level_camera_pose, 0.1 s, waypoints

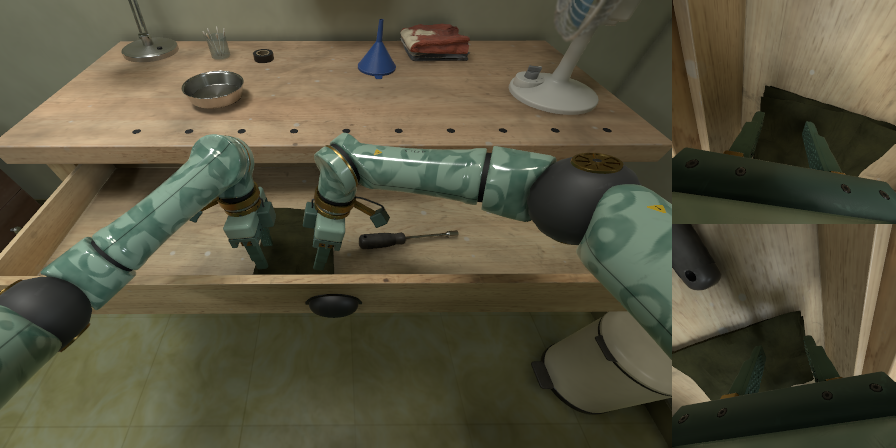R -31 489 335, -20 97 -12, -1 -12 -99, 50. L -144 490 338, 13 98 -13, 1 13 99, 50. Base. Head 0 50. Camera 1261, 0 77 64, 100 0 0
R492622334480597488499488401050 L464623335513598487501513599050 B500500500 E500500

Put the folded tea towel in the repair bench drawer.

R495615336479597488499488401054 L464623334513598486501514599050 E501498
